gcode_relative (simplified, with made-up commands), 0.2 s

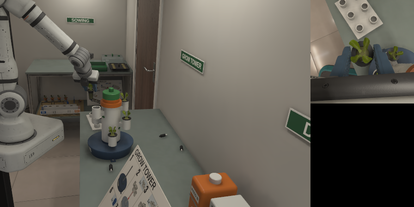R 242 310 1086, -12 58 -80, 98 21 0, 37. Base. Camera 899 -809 1509, -26 90 -36, 95 30 6

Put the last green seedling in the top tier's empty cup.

G91 G1 X14.0 Y-41.0 Z14.5 A-0.2 B-0.1 C-2.8 S36.3
